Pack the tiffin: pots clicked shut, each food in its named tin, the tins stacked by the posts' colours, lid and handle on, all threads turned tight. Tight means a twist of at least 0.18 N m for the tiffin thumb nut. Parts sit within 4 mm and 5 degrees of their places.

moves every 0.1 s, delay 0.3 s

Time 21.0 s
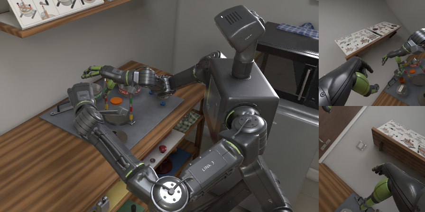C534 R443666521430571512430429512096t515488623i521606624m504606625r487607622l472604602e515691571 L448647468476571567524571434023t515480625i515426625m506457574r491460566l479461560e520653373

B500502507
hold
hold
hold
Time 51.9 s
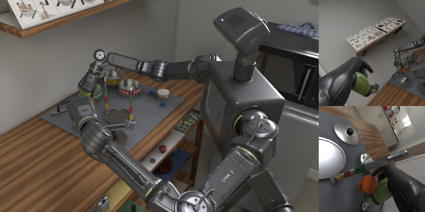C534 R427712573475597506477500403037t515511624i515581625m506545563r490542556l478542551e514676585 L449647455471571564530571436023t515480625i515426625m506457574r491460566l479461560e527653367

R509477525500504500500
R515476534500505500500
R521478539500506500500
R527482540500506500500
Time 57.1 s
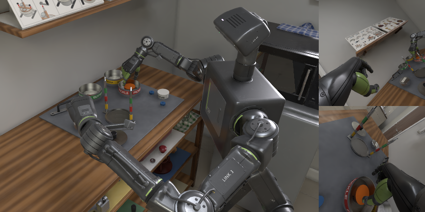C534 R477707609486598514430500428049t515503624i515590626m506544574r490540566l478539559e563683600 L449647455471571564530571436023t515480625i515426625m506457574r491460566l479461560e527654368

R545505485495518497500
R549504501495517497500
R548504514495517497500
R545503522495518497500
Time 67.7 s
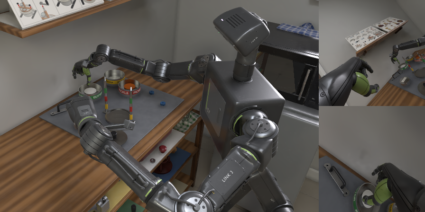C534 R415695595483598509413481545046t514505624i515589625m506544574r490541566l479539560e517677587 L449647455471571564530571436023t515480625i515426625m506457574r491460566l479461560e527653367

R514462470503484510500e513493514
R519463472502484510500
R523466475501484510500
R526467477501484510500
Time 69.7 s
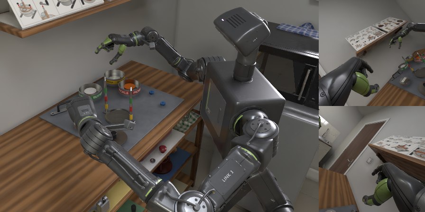C534 R452647560436571471436430470046t514505624i515589625m506544574r490541566l479539560e550682600 L449647455471571564530571436023t515480625i515426625m506457574r491460566l479461560e527654368

B505531474
B507541466
B508543465
B506535472
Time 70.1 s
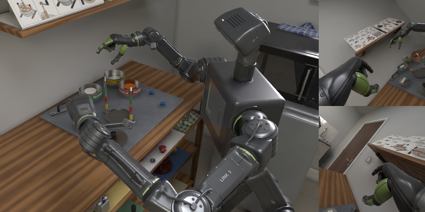C534 R455648560435571473434430473046t514505624i515589625m506544574r490541566l479539560e554681595 L448646456474571565527570434023t515480625i515426625m506457574r491460566l479461560e523654363

B503519484
hold
hold
hold
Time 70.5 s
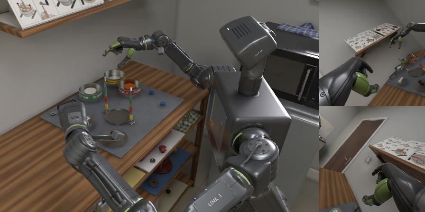C534 R462646550433571480432430477046t514505624i515589625m506544574r490541566l479539560e564682581 L446647447479570568522571433023t515480625i515426625m506457574r491460566l479461560e513654354

hold
hold
hold
hold
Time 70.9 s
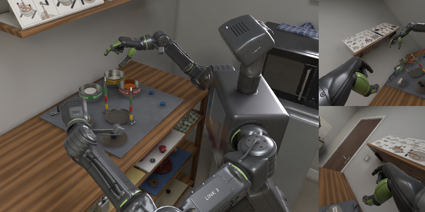C534 R462647555433571479432430479046t514505624i515589625m506544574r490541566l479539560e564682582 L446646452479571567521570432023t515480625i515426625m506457574r491460566l479461560e513653354

hold
hold
hold
Rt500498500i500503499m500500501
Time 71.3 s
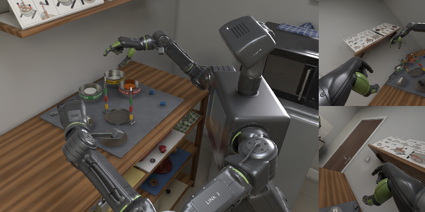C534 R462647554433571479432430478046t514505624i515589625m506544574r490541566l479539560e564682582 L446647451479571567521571433023t515480625i515426625m506457574r491460566l479461560e513654354

Rt500487499i501515496m499505515r500500506l500500502
Rt499474495i503528490m498530536r498511532l500501518
Rt500466487i505534485m498560538r497549548l496524542
Rt499473485i505523488m499572520r496580534l490564537
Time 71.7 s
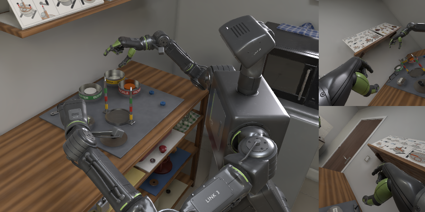C534 R462647554433571479432430478052t514502624i515594624m506544578r490540567l479539560e564682582 L446647451479571567521571433023t515480625i515426625m506457574r491460566l479461560e513654354

Rt499484487i503514490m500560498r498577507l490579509
Rt501494493r501545490l492561484
Rt501497496r502518491l499529481
Rt501500500i500500501m500501501r501504499l502507494
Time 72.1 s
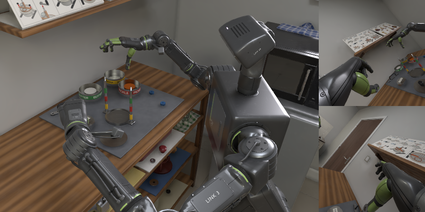C534 R462647554433571479432430478096t514467610i521626610m504617614r486612613l470595604e564682582 L446647451479571567521571433023t515480625i515426625m506457574r491460566l479461560e513654354

R500504495500502499500t501508507i500489510m500489509r500491509l504491508
R498513488501505498500t500511510m500488510l503490510
R494525483501508497500t500511508i500488509m500489508r500489508l502496504
R491535481501511495500t500508505i500493504l501498502
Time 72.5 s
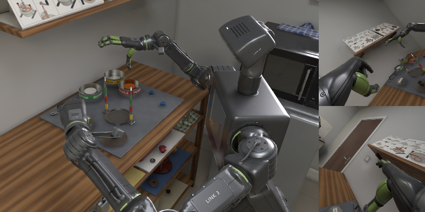C534 R462648554433571480432430479096t515466609i521627610m504627612r487627608l470620589e564682582 L446647451479571567521571433023t515480625i515426625m506457574r491460566l479461560e513654354

R489540482501514494500t500501501i500498501m500500499r500497502
R487539485501516494500t500499499i500497501m500499500
R486535488501517493500t500497498i500499501m500499501e478520482
R486530490500516493500t500501500e474520479
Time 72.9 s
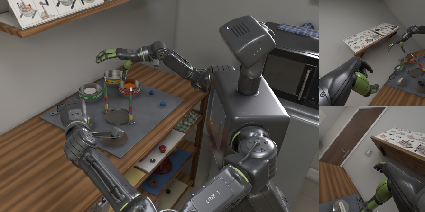C534 R458663547436577491424436490096t515477617i521615618m504616619r487617616l472614595e563686579 L446647451479571567521571433023t515480625i515426625m506457574r491460566l479461560e513654354

R487527492500516493500t500503502i500501500m500501500
R487525495500517493500t500507503i500497501m500499500
R487522496499517493500t500500501i501500500
R487520496498516493500t501500500i500501500m500499501
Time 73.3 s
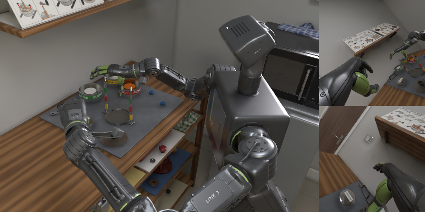C534 R452678543445583506417444509096t515477617i521615619m504616620r487616616l472613596e553695571 L446647451479571567521571433023t515480625i515426625m506457574r491460566l479461560e513653354

R487519497498516493500t500499499
R488518498498516493500
R488516499497516494500
R488514500497516494500
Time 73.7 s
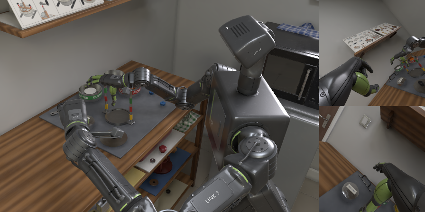C534 R446688542457589516417454531096t515479618i521615619m504615620r487616617l472613596e541700560 L446647451479571567521571433023t515480625i515426625m506457574r491460566l479461560e513653354

R489514500496516494500t501499500
R489513500496516494500
R489512501496516494500t500499500
R489511501495516495500
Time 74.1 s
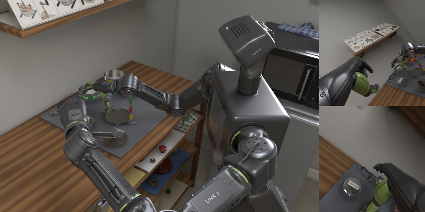C534 R441695542470593520423464553096t515479618i521615619m504615620r487616617l472613596e531702549 L446647451479571567521571433023t515480625i515426625m506457574r491460566l479461560e513653354

R490511501495516495500
R490510502495516495500
R490510503495516496500
R491509503494516496500
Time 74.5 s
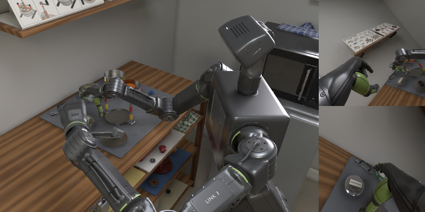C534 R436701543483597519436474573096t515478618i521615619m504615620r487616617l472613596e522700540 L446647451479571567521571433023t515480625i515426625m506457574r491460566l479461560e513653354

R491509503494516497500
R491508503494516497500
R491508504493516497500
R492507504493516498500
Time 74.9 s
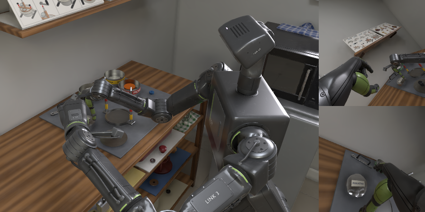C534 R432705544493599514455485588096t515478618i521615619m504615620r487616617l472613596e513696532 L446647451479571567521571433023t515480625i515426625m506457574r491460566l479461560e513653354

R492508504493516499500
R493509504493516499500
R496507502495512499500
R499502501
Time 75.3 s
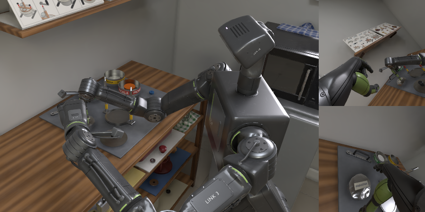C534 R428709545499600504478496597096t515478618i521615619m504615620r487616617l472613596e506689526 L446647451479571567521571433023t515480625i515426625m506457574r491460566l479461560e513653354

hold
hold
hold
L501499500
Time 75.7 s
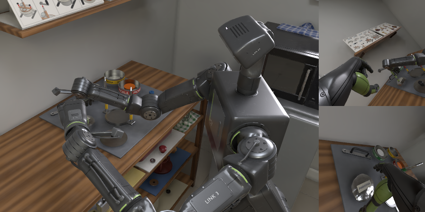C534 R426711546500600500488500599096t515478618i521615619m504615620r487616617l472613596e503685524 L446647451479571568521571433023t515480625i515426625m506457574r491460566l479461560e513653354

R501500500
R501500501
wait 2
R501501500
R501509499
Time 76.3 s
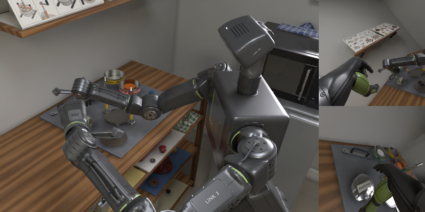C534 R426712546500600500488500599096t515478618i521615619m504615620r487616617l472613596e503686525 L446647450479571568521571433023t515480625i515426625m506457574r491460566l479461560e513653354

R501519499
R501523500500499500500
R500520500t500505503i500492504m500494503r500493504l500494504
R501514500t500512506i500486506m500488505r500487505l500489507
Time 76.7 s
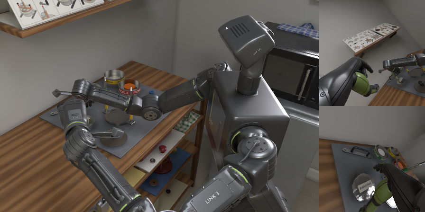C534 R426716546500600500488500599096t515478618i521615619m504615620r487616617l472613596e504687524 L446647450479571568521571433023t515480625i515426625m506457574r491460566l479461560e513653354

R501508500i500486505m500488504r500487504
Rt500511504i500489503m500489502r500489502l500491506
Rt500509502i500494501m500493501r500493501
Rt500499500i500498501m500494501r500494500
